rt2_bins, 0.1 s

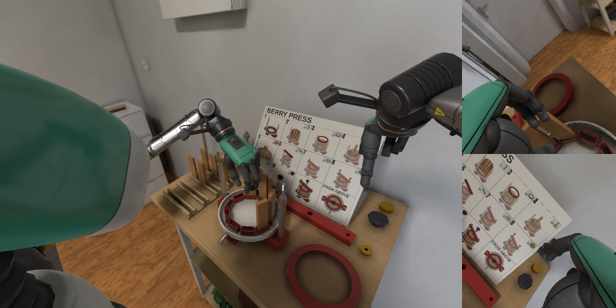R 559 -262 293, 0 0 -100, 100 -1 0, 96, tips 15 -12 123, 23 106 124, 6 106 125, -10 40 66, -21 39 60. L 499 3 195, -5 -13 -99, 35 93 -14, 27, tips 15 -26 124, 24 -68 125, 6 -68 125, -10 -40 66, -21 -39 59. Base. Camera 119 -205 580, 71 44 -54, 47 -88 -10

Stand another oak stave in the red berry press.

0 128 128 128 128 128 128 0 128 128 128 128 128 128 128 128 128 128 128 128 128 128 128 129 138 131 128 127 142 183 128 128 128 128 128 128 128 128 128 128 128 128 128 128 128 128 128 128
